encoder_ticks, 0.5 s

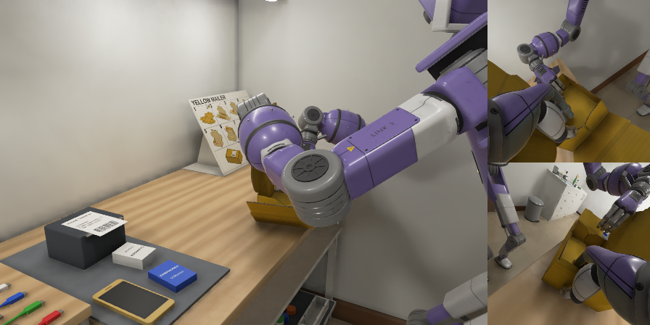R joints 63 32 -32 90 79 -92 -67, 473 -128 808, 0 0 -100, -19 98 0, 15, tips 16 35 124, 21 58 125, 4 70 125, -12 78 121. L joints 76 43 -46 106 89 -81 -43, 457 102 890, 0 0 -100, 2 100 0, 16, tips 15 -32 124, 21 -63 126, 4 -63 125, -13 -62 122. Torso joints 397. Base. Camera 84 930 1214, 48 -83 -28, -86 -50 0
2770,2409,1686,3077,2946,1001,1283,15,16,35,124,21,58,125,4,70,125,-12,78,121,2913,2537,1526,3252,3055,1131,1564,16,15,-32,124,21,-63,126,4,-63,125,-13,-62,122,397,0,0,2048

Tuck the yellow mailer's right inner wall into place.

2777,2392,1678,3067,2942,994,1331,11,16,37,123,21,56,124,4,71,124,-12,78,121,2870,2566,1578,3386,2986,1236,1761,0,15,-39,124,21,-51,126,4,-53,125,-13,-51,122,397,0,0,2048
